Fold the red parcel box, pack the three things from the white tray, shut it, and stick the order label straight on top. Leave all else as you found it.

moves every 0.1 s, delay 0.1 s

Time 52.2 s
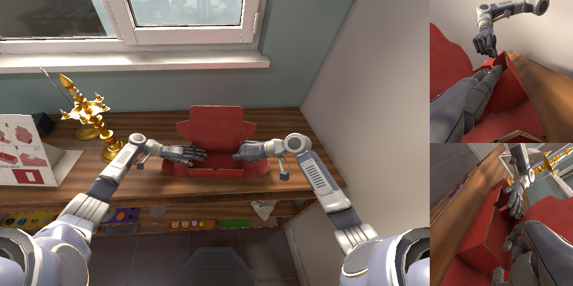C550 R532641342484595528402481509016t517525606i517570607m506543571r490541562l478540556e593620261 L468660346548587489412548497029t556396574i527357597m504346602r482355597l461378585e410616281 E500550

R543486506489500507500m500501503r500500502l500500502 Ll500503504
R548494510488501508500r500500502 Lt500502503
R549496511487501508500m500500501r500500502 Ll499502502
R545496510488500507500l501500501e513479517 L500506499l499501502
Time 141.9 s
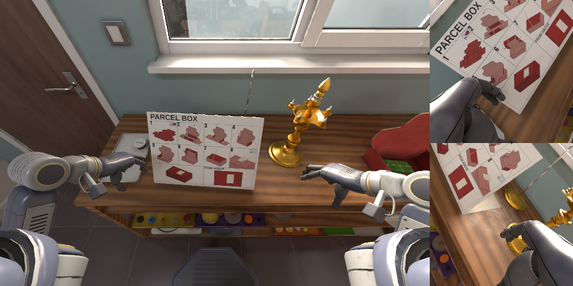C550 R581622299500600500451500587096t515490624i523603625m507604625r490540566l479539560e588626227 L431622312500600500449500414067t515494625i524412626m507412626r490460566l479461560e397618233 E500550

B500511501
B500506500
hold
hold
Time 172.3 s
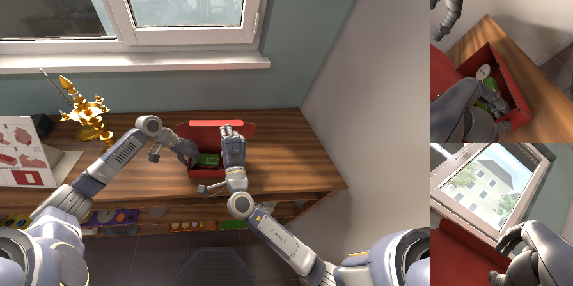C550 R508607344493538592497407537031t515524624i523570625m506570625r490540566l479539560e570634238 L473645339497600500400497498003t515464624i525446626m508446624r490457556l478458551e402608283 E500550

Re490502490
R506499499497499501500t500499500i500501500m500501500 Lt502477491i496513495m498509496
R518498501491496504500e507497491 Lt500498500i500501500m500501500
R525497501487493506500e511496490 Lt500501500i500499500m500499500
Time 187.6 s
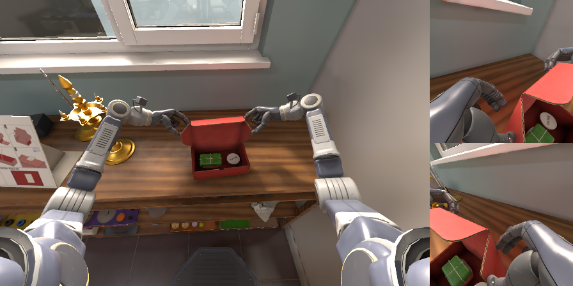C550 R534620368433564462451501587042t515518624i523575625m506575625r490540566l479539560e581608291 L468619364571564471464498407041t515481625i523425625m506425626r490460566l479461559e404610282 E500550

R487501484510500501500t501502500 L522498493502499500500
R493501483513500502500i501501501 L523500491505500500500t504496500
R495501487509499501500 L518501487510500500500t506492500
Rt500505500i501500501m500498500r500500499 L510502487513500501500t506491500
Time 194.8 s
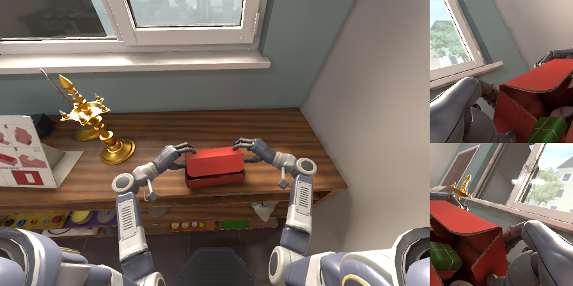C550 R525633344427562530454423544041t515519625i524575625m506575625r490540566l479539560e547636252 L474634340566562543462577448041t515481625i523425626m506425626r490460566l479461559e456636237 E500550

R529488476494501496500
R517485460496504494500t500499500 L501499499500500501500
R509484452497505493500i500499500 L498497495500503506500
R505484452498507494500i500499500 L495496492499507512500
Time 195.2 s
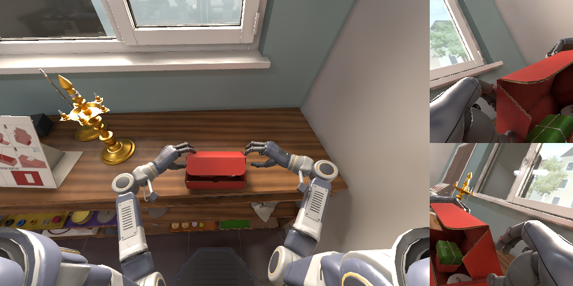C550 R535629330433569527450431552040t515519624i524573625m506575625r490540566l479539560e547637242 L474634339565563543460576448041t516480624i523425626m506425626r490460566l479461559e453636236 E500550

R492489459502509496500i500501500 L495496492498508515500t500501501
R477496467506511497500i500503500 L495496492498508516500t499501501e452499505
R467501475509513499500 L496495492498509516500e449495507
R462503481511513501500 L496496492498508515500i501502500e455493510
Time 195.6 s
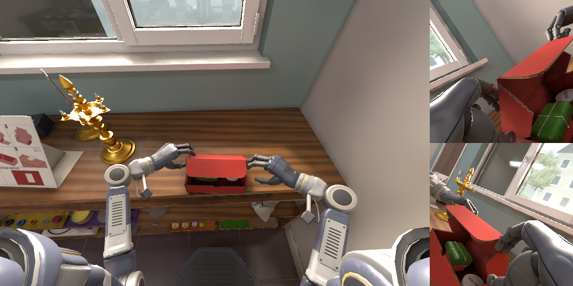C550 R532625316442572537453433557040t515519624i524573625m506575625r490540566l479539560e549634219 L472632337555576535441565452042t515481625i523424626m506425626r490460566l479461559e439637238 E500550

R460505484511513501500 L499497495499506509500e474495508
R460506486511514501500i501503500 Li501502500e492498503
R460506488510513501500 Lt502498499
R460508489509512500500m500502501 L502500499500500500500i500502499
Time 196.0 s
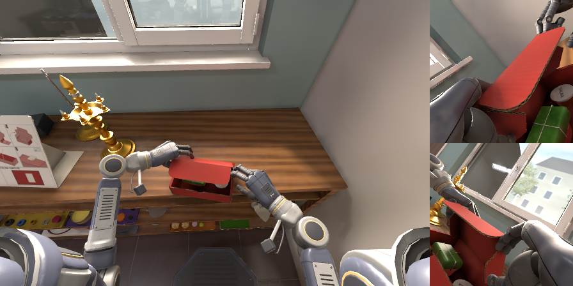C550 R514627310453562562467422553039t515519624i523573625m506573625r490540566l479539560e548615188 L470632335546584529428554457044t513484625i524425626m506425626r490460566l479461559e425634242 E500550

R454510495508509500500m501503501 L505500497t503496499
R449510505508506501500i502504501e461498505
R458507509506503500500i501502500m502505501e477506511 Lt502496500
R483503506i500499500m501506501e494505506 L504502500t501495500m500503499
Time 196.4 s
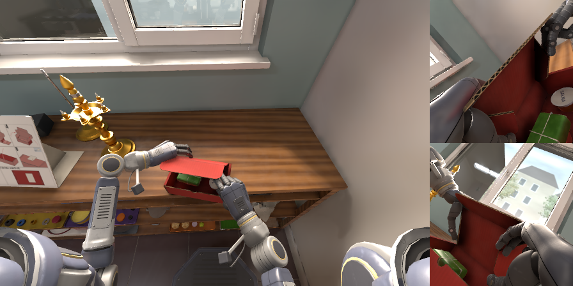C550 R496630310461553575477415548041t515519624i524577626m506573625r490540566l479539560e534611187 L470631335547584528428554457044t515483624i523424625m506425626r490460566l479461559e425634242 E500550

Lt501490499i500505500m500505498r500500498l500500498
Lt501486498i499507499m500507498r500500497l501500497
Lt500491499i499505500m500503500r500500497
Lt500498500i500503500m500500501r500500497l501499498
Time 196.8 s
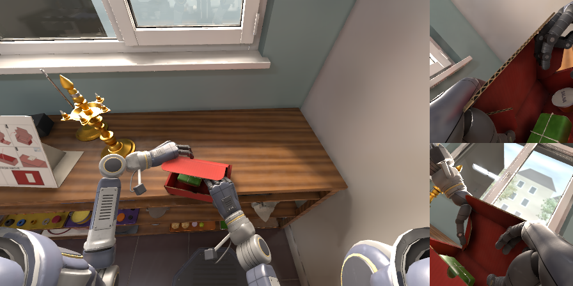C550 R493631311462553576476415547041t515519624i524575625m506575626r490540566l479539560e533611187 L470631335545584529428554457033t515476623i523426625m506431624r490460564l479461557e425634242 E500550

Lt500503501i500501500m500497501r500500497l500500498
Lt500504501r500500497l500500498
Li500501500m500497500r500499498l500499498
Lt500501500i501500500r500498500l500499500
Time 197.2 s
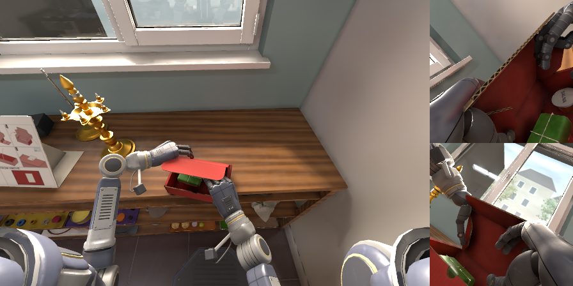C550 R493630311462553576476415547041t515519624i524575625m506575626r490540566l479539560e534611187 L470631335545584528428554456038t514480624i523425625m506429625r490460561l479460555e425634242 E500550

Lr500499501l500500501
Lr500500502l500501502
Lt501499500r500500502l501501502
Lm500499500r500500502l501500502
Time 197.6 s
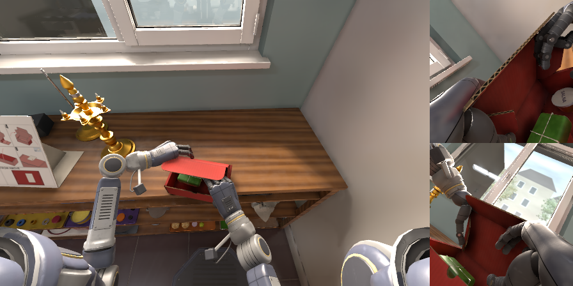C550 R493630311462553576476415547041t515519624i524575625m506575626r490540566l479539560e534611187 L470631335545585528428553456042t514483624i524424625m506427625r490459561l478460555e425634242 E500550

R501500497496499498500m500504499
R502502492489499494500 Lt500498500i500501500m501500500l500500501
R505504490488500493500e560513505 Lt500495500i500502500m500502500r500500499
R506503493491500494500m500501500 Lt501494499i499503500r500500498l500500498
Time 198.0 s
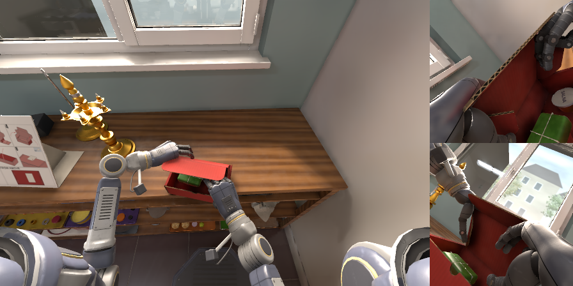C550 R494631309463560571472420553043t515519624i524575625m506578625r490540566l479539560e541613186 L470631335545585529427553456043t514483624i524424625m506426625r490459563l479460557e425634242 E500550

R503499497494500496500m500499500e566520531 Lr500500497
R501495499496502498500m500498501e544513529 Lt501497500i500501500
R500498498496501498500m500498501e531509524 Lt501499500m500499500
R500500495495500497500m500498500 Lt501500500r500500501
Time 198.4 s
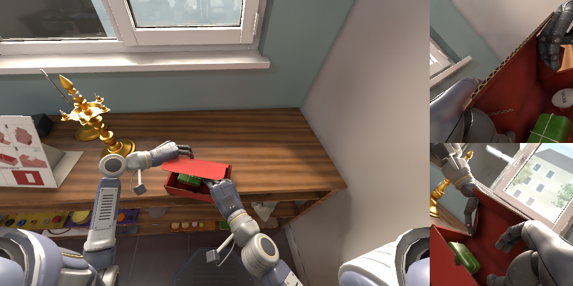C550 R495632307467569564469428562043t515519624i524575625m506577625r490540566l479539560e567620197 L470631335545585529427553456040t514481624i523425625m506428625r490459560l479460555e425634242 E500550

R501502493491500494500 Ll500500501
R501503491487500493500m500499500 Li500500499m500499500r500500502l500500502
R498505493487500493500 Lt500499500
R495507497490500494500m500499500 Lt500498500i500501500r500500502
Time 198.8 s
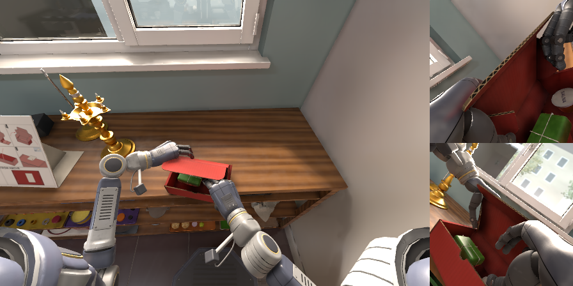C550 R495632304471579555465438570042t515519624i524575625m506575625r490540566l479539560e577623207 L470631335545585529427553456043t514483624i523424625m506427625r490459562l478460556e425634242 E500550

R492510503493500496500 Lt501494500i500503501m500502500r499500500
R490513507496500497500 Lt501489499i500505500m500504499r499499498l501500498
R492515507 Lt501490499r500500497
R495517505499500500500m500501500 Lt501496499i500502499m500501500r500500497l501499498
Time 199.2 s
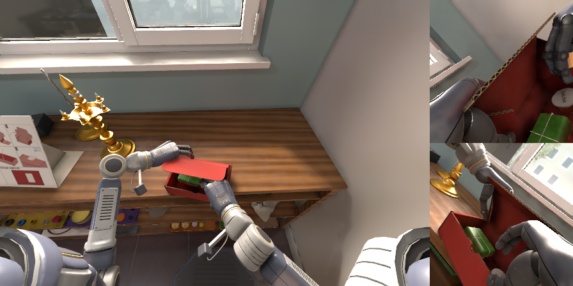C550 R492637305477586545461449577041t515519624i524575625m506575625r490540566l479539560e574628215 L470631335545585529427553457039t514480624i523425626m506429625r490459562l479460556e426634242 E500550

R498518504499500500500 Lt501501500m500498501r500499497l500499498
R499518502 Lt501502500i500501500r500499499
R500511501 Lt500502500i500501500m500498500
Li500500501r500500502l500501502
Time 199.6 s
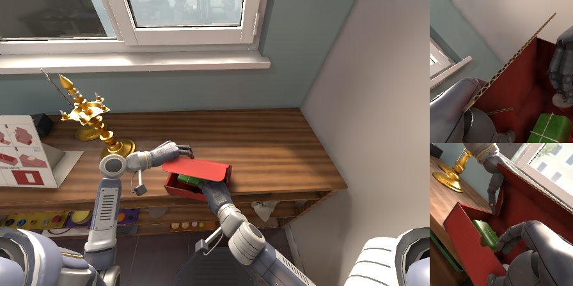C550 R491646307477587544460450577042t515519624i524575625m506576625r490540566l479539560e573629215 L470631335545584529428554457040t514481624i524425625m506428625r490458559l478459554e426635242 E500550

R501500499 Lm500499500r500501503
Ll501501502
Lt501499500i500500499r500500502l501500502
Lm500499500r500500502
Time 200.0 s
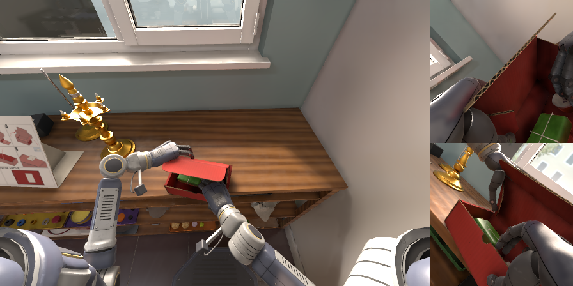C550 R491646307477587544461450577042t515519624i524575625m506576625r490540566l479539560e573629215 L470631335545584529428554457042t514483624i524424626m506427625r490459562l479460556e426634242 E500550

R500500500
Lt501496500i500502500m500501500
R500500500 Lt501491500i500505500m500503500r500500498l500500499
Lt501487499i500506500m500505499r500500497l500500498
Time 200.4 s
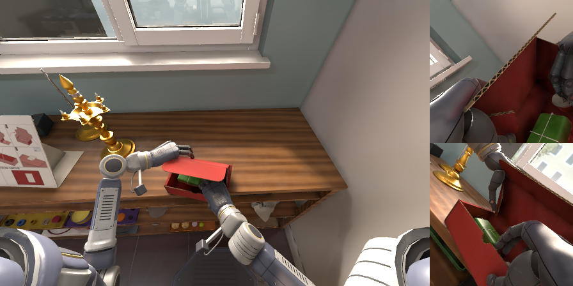C550 R491646307477587544461450577042t515519624i524575625m506576625r490540566l479539560e573629215 L470631335545584529427553457043t514483624i524424625m506427625r490459564l479460557e426634242 E500550

Lt501491499m500503499l500500498
Lt501498500i500503500m500500499r500500497l500499498
Lt501502500i500501499m500498500l500499498
Rt499500500 Lt501503500m500497501r500499498
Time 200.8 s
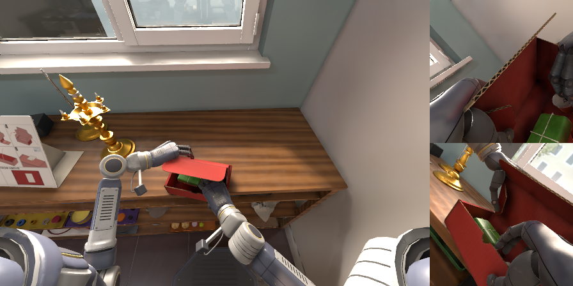C550 R491646307477587544460450577042t515519624i524575625m506576625r490540566l479539560e573629215 L470631335545584529428554457034t514477624i524425626m506431624r490459560l478460555e426635242 E500550

Lt501502500r500499500l501500500
Li500501500m500498501r500500502l501501501
Lt501500500i500500501l500501502
Lr500500503l500501502
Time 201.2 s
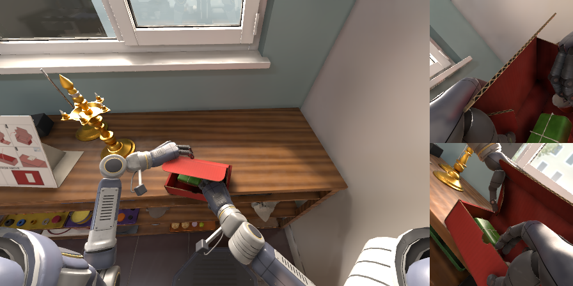C550 R491646307477587544461450577042t515519625i524575625m506576625r490540566l479539560e573629215 L470631335545584529428554457041t515482624i524425625m506427625r490459560l479460554e426635242 E500550

Ll500500502
Lt500499500m500499500r500500502
R501500502 L501501501500500499500l500500502
R505500507 L504501506500498499500r500501502
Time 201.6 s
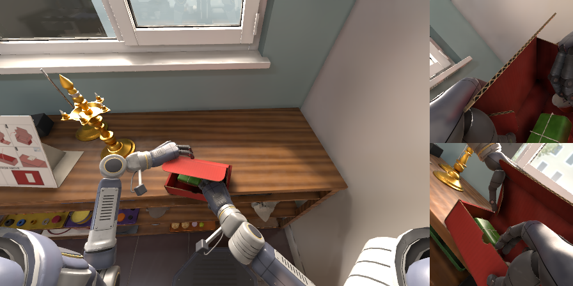C550 R491646307477587544461450577042t515518625i524575625m506576625r490540566l479539560e573629215 L470631335545584529428554457043t514483624i524424626m506427625r490459563l479460557e426634242 E500550

R510500513 L507501510500497499500t501497500i500501499m500501500
R514500517e503501507 L509501513500496499500t501495500i500502499r499500499l501500499
R515500520e506502511 L510501515500495499500t501494500m500502500l501500498
R516499522e507502514 L511500517500494499500t501494500i500503500r500500497l500500498
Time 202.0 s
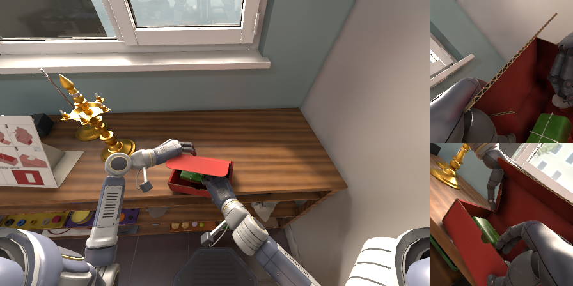C550 R495646313477587544460450577042t515518625i524575625m506576625r490540566l479539560e573629217 L473632339544584531430554453042t514483624i524424625m506427625r490460564l479460558e425634244 E500550

R516499521e508502515 L511500517501495499500t501497500i500502500r500500497l500500498
R514500517e512500516 L510500513501496499500t501499500r500499498
R512500514t499501499e520497522 L508501510500496499500t501500500i500501500m500499500
R511500513e527494529 L507500510500496499500t501500500r500500501
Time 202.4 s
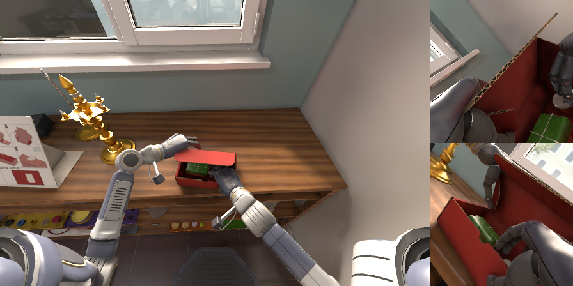C550 R501646321477587544460450577042t515518625i524575625m506576625r490540566l479539560e577630223 L477631346542584534433554448040t514481624i524425625m506428625r490459561l478460555e422633248 E500550

R512500515e532489535 L508500512501496500500t501500500i500501500l500500501
R514500518e534484539 L509501513501496500500i500500499m500499500r500500502l500500502
R512498518e529483536 L509501512500496500500i500499500r500500502
R510498516e522484530 L508501511500496499500r500500502
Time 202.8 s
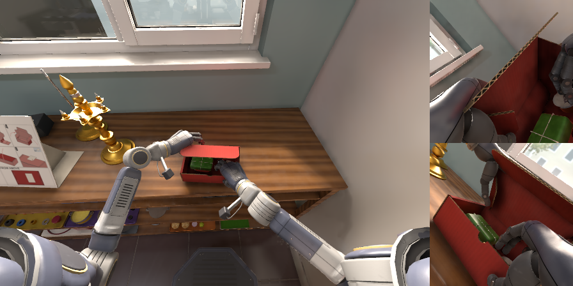C550 R507647328477587544460451577042t515519624i524575625m506576625r490540566l479539560e591625238 L481632351539584537437554445042t515483624i524425625m506427625r490459562l478460556e421632252 E500550

R506499509t500500501e513489518 L505500506t501495500i500502500m500501500r500500501
R502499502 Lt501492499i500504499m500503499r500500498l501500499
Lm500502499r500500497l501499498
Rt499501500 Lt501496500i500502500
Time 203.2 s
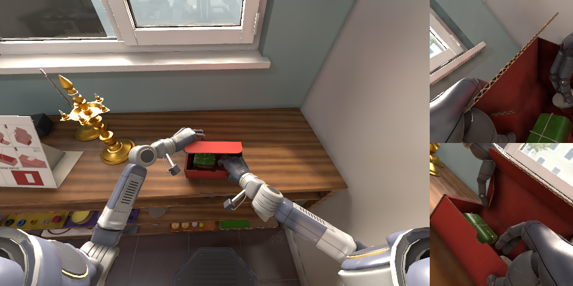C550 R510646333477587544461450577043t515518625i524575625m506576625r490540566l479539560e597620246 L483632354538584538439554442039t514481624i524425625m506429625r490459562l479460556e420632254 E500550

L500500499500500500500t501499500i500501500m500499500r500499498l500500498
Lt501501500r500499499l500500499
Rt500501500 Li500501500m500498501r500500501l500501501
hold
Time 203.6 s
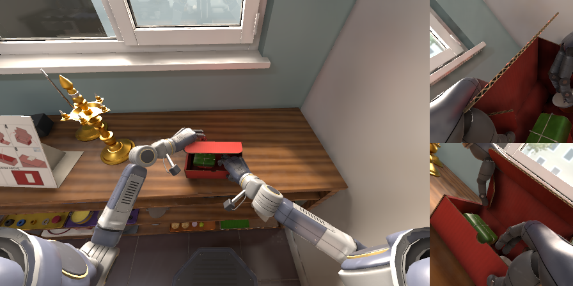C550 R510646333477587544461450577042t515518625i524575625m506576625r490540566l479539560e597620246 L483632354538584538439554442040t514482624i524424625m506428624r490459560l479460554e420632254 E500550

Lr500501502l500501502
Lt501495500i500502500m500501500r500500501
Ri500495500m500495500 Lr500500499l501499499
R500499498
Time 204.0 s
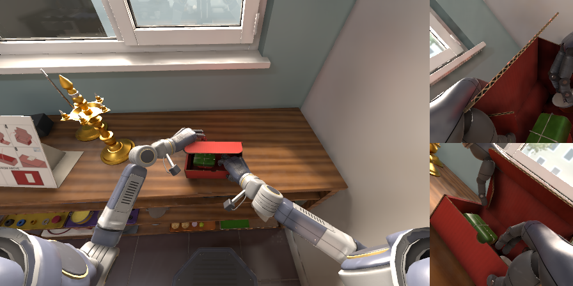C550 R510646333477587544461450577042t515518625i524575625m506576625r490540566l479539560e597620246 L483632354538584538439554442042t514483624i524424625m506427625r490459562l478461556e420632254 E500550

R500500496i500494500m500495500 Lt501497500
R500500496i500494500m500495500 Lt501499500i500501500m500499500
R500500496i500494500m500495500 Ll500500501
R500500496i500494500m500495500 Lt501500500r500500501l500501501
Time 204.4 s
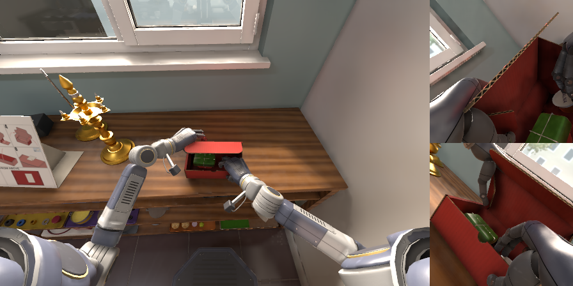C550 R510646332477587544461450577035t515519625i524568626m506569625r490540566l479539560e597620245 L483632354538584538439554442041t514482624i524424625m506428625r490459561l479460555e420632254 E500550

R500500496i500494500m500495500 Lr500500502l500501502
R500500495i500494500m500495500 Li500501500
R500500496i500494500m500495500 Lt501498500
R500499498i500494500m500495500 Lt501496500m500501500
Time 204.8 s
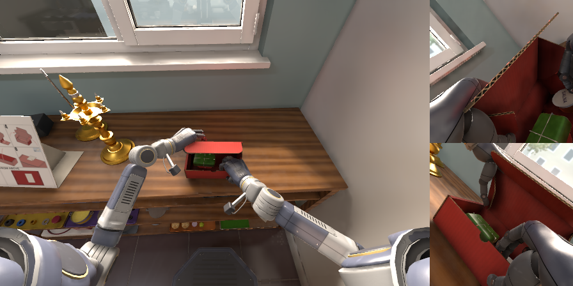C550 R510646330477587544461450577027t515519625i524560626m506562625r490540566l479539560e598620244 L483632354538584538439554442043t514483624i524424625m506427625r490459563l479461557e420632254 E500550

Ri499499500m500495500 Li500502500r500500499l500500499
Ri499499499m500495500 Lr500500498
R500500498m500495500
Rm500495500 Lt501498500i500501500m500499500
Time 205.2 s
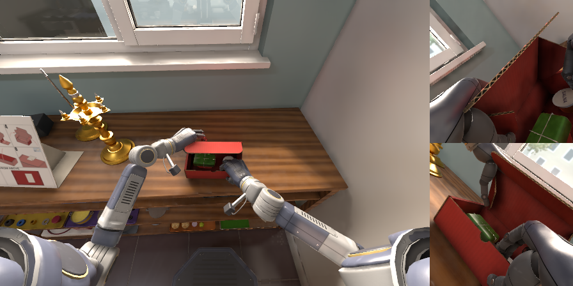C550 R510646330477587544461450577023t515519625i524558626m506556626r490540566l479539560e598620244 L483632354538584538439554442041t514482624i524424625m506428625r490459562l478461556e420632254 E500550

Rt500507499i500496499m500499499l500500499 Lt501499500r500500501
Rt501514498i499493498m500498498r500501498l500500498
Rt501519496i498490497m499495497r500500497l500500497 L498500499500501500500t501499500r500500502l501500501
Rt502518495i498489496m499494496r500500497 L493499500498505499500t501499500i500500499
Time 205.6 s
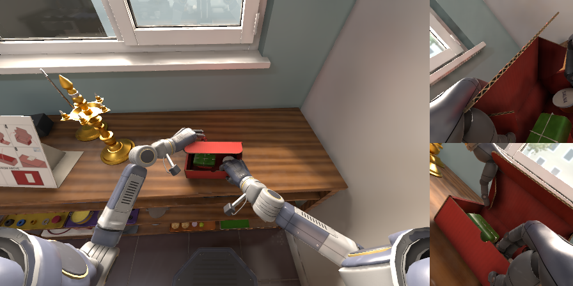C550 R510646330477587544461450577010t515529623i524556625m506552624r490540564l479539558e598620244 L483632354538584538439554442042t514483624i524424625m506427625r490459562l478461556e420632254 E500550

Rt501512497m500495498r500500497l501500497 L487498501497508499500l500500501
Rt499510497i498489497m500496499r500500497 L484498501497510499500i500501500
Ri497487496m500496499r500500497l501501498 L483497501496511498500t500494499i500505500m500502499r500500499
Rt497512496i497487496m500495498r500500497l500500498 L485495500496511498500t500489499i500508500m500504499r499500497l500499498
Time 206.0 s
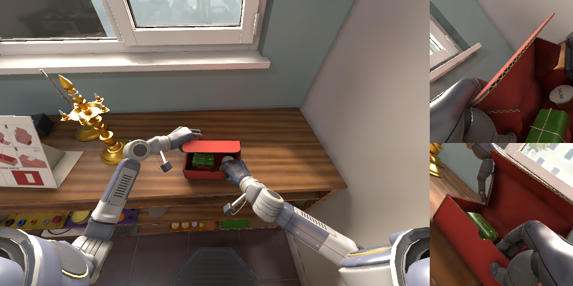C550 R509647330477587544461451578001t518535622i524554625m506546622r490540561l479539555e597620244 L478631354541586531433552446044t515483624i524422625m506427625r490459563l479461557e414629258 E500550

Rt497514496m500496499l500500498 L486495499496511499500t500489498m500504499l501499498
Rt498515495r500501498l500500498 L489494497496510499500t499492499m500503499r500500497l501499498
L491492497497509499500t499499500m500501500r500499497l501499498
L492491496497509499500m500500501r500499498l500500498
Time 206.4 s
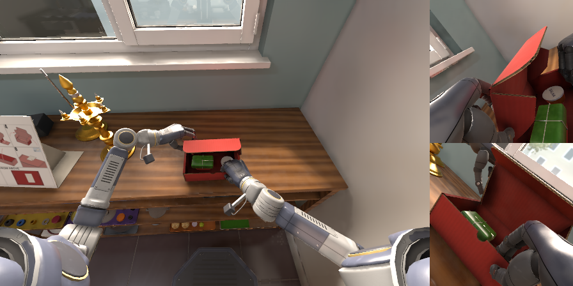C550 R510646329477587544461451577000t517533623i523551625m506544623r491540558l479540552e598620244 L472629353548586517426550455031t515475623i524427625m506431624r490459560l479460555e407622266 E500550

Rt498516495i499491497m499496498r499501499l500501499 L494491495497508500500m500500501r500499500l500500499
L498494496r500500501l500501501
L500498498500501500500r500500502
Rt497516495m499496497r500501499l500501499 Lr500501503l501501502
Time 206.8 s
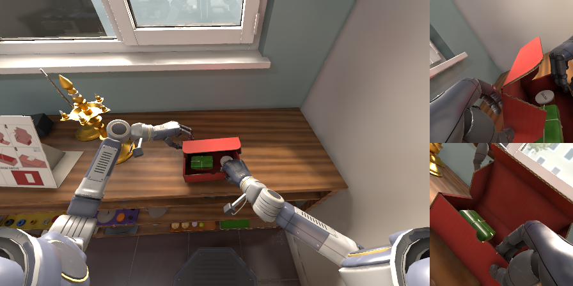C550 R510646329477587544461451577000t517533623i524552626m506544623r490541557l478541552e598620244 L470626352549587511422549460031t515477624i523429625m506431625r490458559l478460554e405620269 E500550

Ll501500502
L500500497500499500500t501500500r500501502l500500502
L498502491502494500500i500499500r500500502l500500502e501508483
L496504486504490500500t500501500
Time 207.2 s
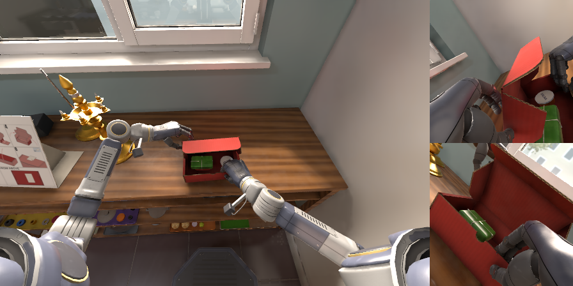C550 R510646329477587544461451578000t517533623i524551626m506544622r490542556l478542551e598620244 L470626351549586512423549459031t515477624i524429625m506431625r490460563l479460557e406621265 E500550

L496504484505493500500
L497503487504497500500i500501500r500500501
L498502493
Ll500500501
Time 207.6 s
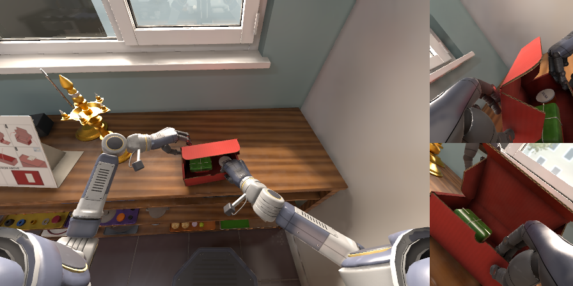C550 R510646330477587544461451578000t517533623i524551625m506545623r490542556l478542551e598620244 L468628347548585522427552455033t515478624i523428625m506431625r490459564l479460558e409626257 E500550

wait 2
Rt498511497i498494498m499496498r500501500
Rt499503499i499498499m500499499r500501500
Rt500499500i500501500m500501500r500499500
Rt500498500i500502500m501502500r500499500
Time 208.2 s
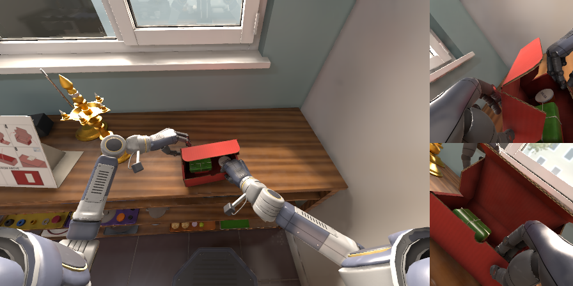C550 R510646330477587544461451577002t517532624i524552626m506546623r490543556l478542551e598620244 L468628346548585521427552455033t515478624i523428625m506431625r490459564l478460559e409626256 E500550

Rt500497500i500503500m500503500
Rt500496500i500505500m500505500
Rt499487500i500517500m500519501r500498503l500499501
Rt499485501i500516500m500524502r500499506l501498505
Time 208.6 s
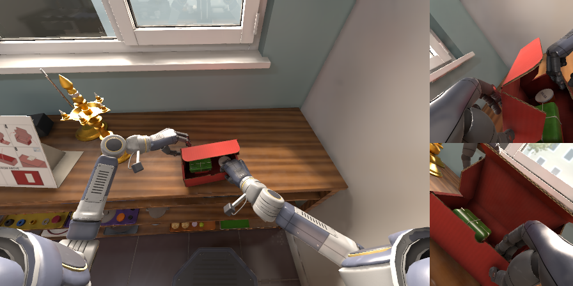C550 R510646330477587544461450577011t517528624i524557626m506551623r490542556l478542551e598620244 L468628346548585521427552455033t515478624i523428625m506431625r490459564l478460559e409626256 E500550

Rt499490501i500515500m500520502r500499505l500499504
Rt499499500m500510501l501499505
Rr500500502l500499504
Rr500500502l501499504
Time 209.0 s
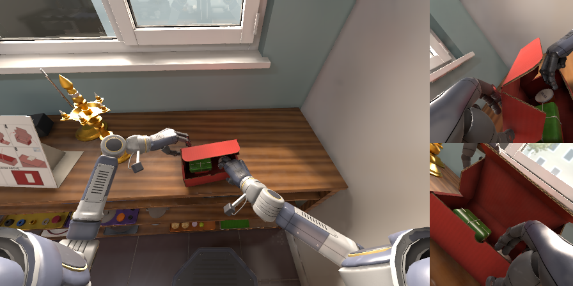C550 R510646330477587544461450577042t515517624i524574626m506574625r490540562l479540556e598620244 L468628346548585521427552455033t515478624i523428625m506431625r490459564l478460559e409626256 E500550

Rr500500502l500500502
Rr500500502
Rr500500502
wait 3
R500497498
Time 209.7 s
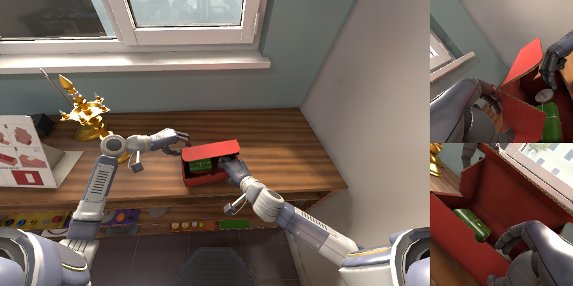C550 R510646330477587544460450577042t515518624i524575626m506575625r490540566l478539559e598620244 L468628346548585521427552455033t515478624i523428625m506431625r490459564l478460559e409626256 E500550

R502486494
R504477487
R507480478
R509487473
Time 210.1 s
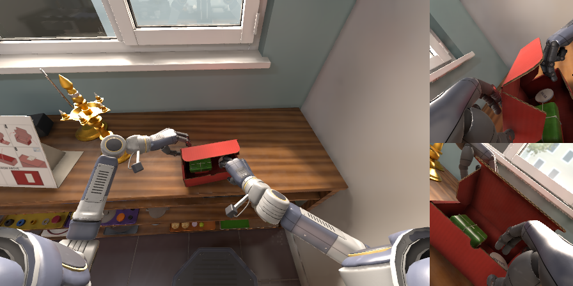C550 R511639324477587544460450577042t515518624i524575626m506575625r490540566l478539559e602617242 L468628346548585521427552455033t515478624i523428625m506431625r490459564l478460559e409626256 E500550

R507490471502500501500
R503489473504499502500
R493481480509499505500
R484472488514498508500
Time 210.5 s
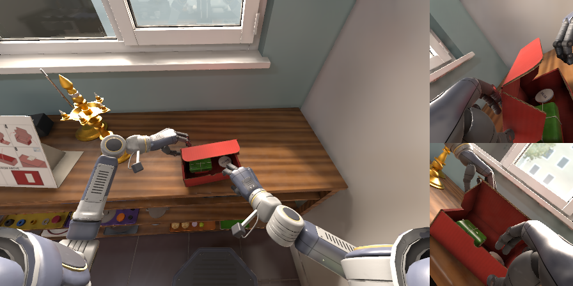C550 R511633314473582551462442573042t515518624i524575626m506575625r490540566l478539559e604614231 L468628346548585521427552455033t515478624i523428625m506431625r490459564l478460559e409626256 E500550

R480465494516498509500e481512477
R479464501515498509500e478516486
R479469515513498507500e473523503
R478478529511498506500e467528516
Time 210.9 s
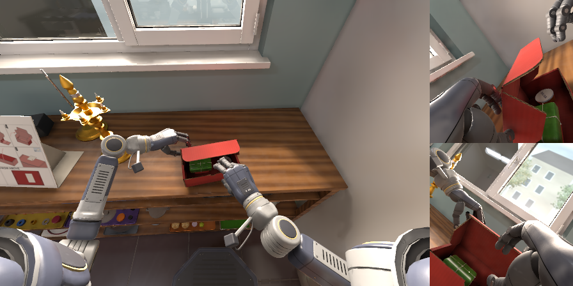C550 R503619315464566566468425558042t515518624i524575626m506575625r490540566l478539559e597619225 L468628347548585521427552455033t515478624i523428625m506431625r490459564l478460559e409626257 E500550

R478490541509499505500e460529522
R481498542506500503500e460524520
R489500524
R498500506501500501500
